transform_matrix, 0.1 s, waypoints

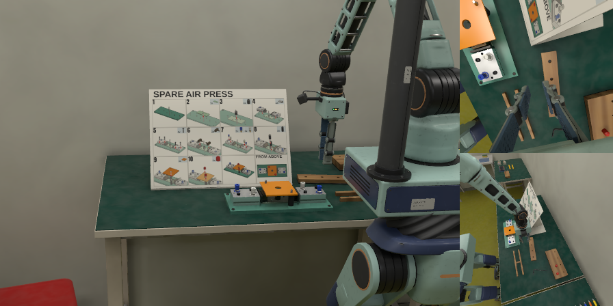R 418 100 103, 0 1 -100, 100 0 0, 29. Base. Camera -1107 630 649, 93 -15 -33, -15 -99 3
matrix: -0.001 1.000 0.003 0.418 1.000 0.001 0.005 0.100 0.005 0.003 -1.000 0.103; gripper: 0.029
base: 0.000 0.000 0.000

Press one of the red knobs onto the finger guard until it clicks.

matrix: 0.002 1.000 0.005 0.438 1.000 -0.002 0.000 0.073 0.000 0.005 -1.000 0.102; gripper: 0.027
